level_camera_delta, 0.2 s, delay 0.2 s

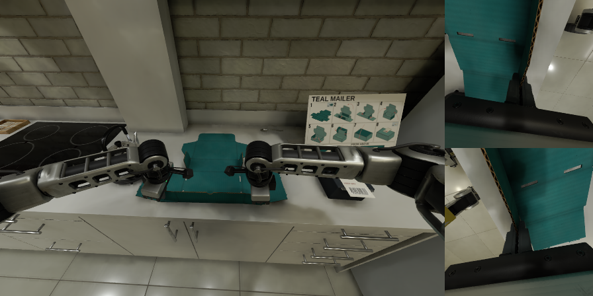R 124 454 261, 18 98 4, 9 -6 99, 2. L -205 456 279, -18 98 9, -14 6 -99, 2. Base. Head 0 41. Camera 1324, 0 66 75, 100 0 0

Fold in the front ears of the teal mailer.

R491499525499430496498 L513498516499569504498 B500500500
